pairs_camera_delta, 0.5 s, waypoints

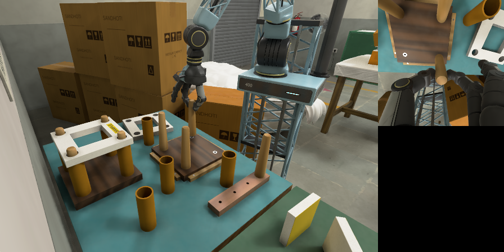R 13 -95 968, -4 86 51, -64 -41 65, 22, tips 0 -24 175, 30 95 176, 0 22 178, -30 94 176. Base. Camera 1453, 0 -88 -47

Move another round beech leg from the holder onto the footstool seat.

position x=+0 y=+2 z=+2 rotation rx=-0.2 ry=+51.9 rz=+27.6 grip=-15 thumb thumb_x=+0 thumb_y=+8 thumb_z=-2 index index_x=+0 index_y=+0 index_z=+0 middle middle_x=+0 middle_y=-14 middle_z=-4 ring ring_x=+0 ring_y=+1 ring_z=+0 | base forward=+0 left=+0 turn_left=+0.0
